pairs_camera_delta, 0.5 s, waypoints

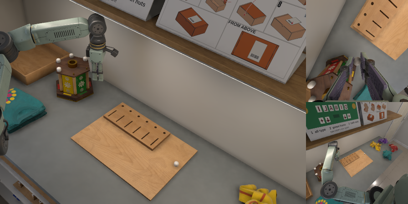R -240 -118 1388, -9 75 66, -7 65 -76, 18. Base. Camera 1025, 9 -75 -66

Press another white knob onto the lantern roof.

position x=-62 y=-70 z=+51 rotation rx=+0.3 ry=-0.2 rz=+0.1 grip=-10 | base forward=+0 left=+0 turn_left=+0.0
